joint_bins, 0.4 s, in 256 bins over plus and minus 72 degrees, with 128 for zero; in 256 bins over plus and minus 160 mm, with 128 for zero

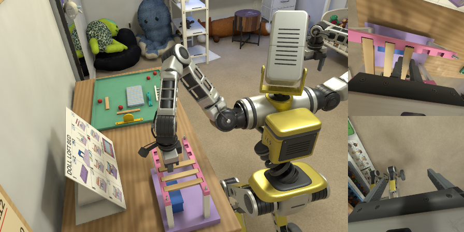R joints -5 115 27 116 -58 97 -145, 320 -338 221, 0 0 -100, 0 -100 0, 110. L joints 154 28 44 120 44 76 -71, -75 472 188, 14 0 -99, 99 2 14, 19. Torso joints 237. Base. Camera -750 552 913, 79 -13 -60, -22 -97 -8

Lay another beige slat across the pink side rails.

128 128 128 128 128 128 128 255 116 126 135 133 129 121 131 0 128 128 128 128
